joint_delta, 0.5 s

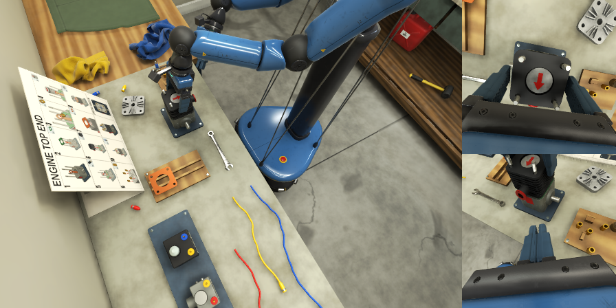R joints 8 -19 116 37 -61 129, 452 -148 128, 62 44 -64, 58 -82 0, 4. L joints -31 29 72 -8 -88 -150, 590 -50 134, 26 1 -97, 0 -100 -1, 94. Torso joints 824. Base. Camera 698 484 853, -22 -33 -92, -88 48 3

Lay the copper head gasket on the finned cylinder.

R500500500500500500503 L505494562495453487500 B500500500
